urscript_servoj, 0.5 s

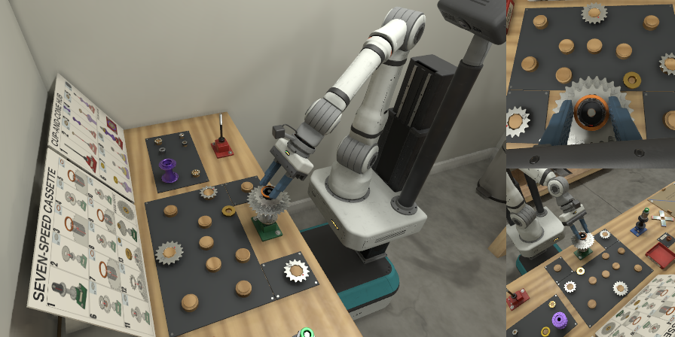R joints -27 -14 130 -23 32 -143, 450 144 159, 59 6 -80, 10 -99 0, 42. Torso joints 320. Camera 721 701 762, -28 -70 -66, -94 35 3
servoj([-0.4650, -0.2485, 2.2654, -0.4080, 0.5543, -2.4915])
rq_move(158)
set_torso([0.320])

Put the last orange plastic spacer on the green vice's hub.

servoj([-0.4652, -0.2407, 2.2829, -0.4248, 0.5315, -2.4710])
rq_move(181)
